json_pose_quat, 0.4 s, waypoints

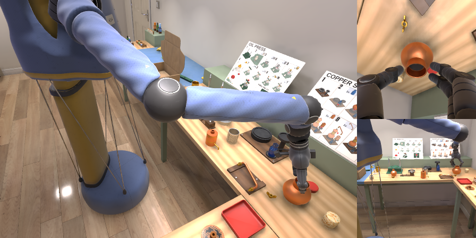R 999 -573 106, 35 -14 -93, 34 94 -1, 63, tips 0 -43 176, 15 42 178, -15 42 178. Base. Camera 488 -1093 765, 1 81 -59, 100 2 4
{"arm": {"position": [0.999, -0.573, 0.106], "rotation": [0.188, 0.170, 0.966, -0.039], "gripper": 0.063, "thumb": [0.000, -0.043, 0.176], "index": [0.015, 0.042, 0.178], "middle": [-0.015, 0.042, 0.178]}, "base": [0.000, 0.000, 0.000]}

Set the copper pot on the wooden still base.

{"arm": {"position": [1.002, -0.574, 0.096], "rotation": [0.191, 0.170, 0.966, -0.039], "gripper": 0.041, "thumb": [0.000, -0.035, 0.175], "index": [0.015, 0.035, 0.177], "middle": [-0.015, 0.034, 0.177]}}
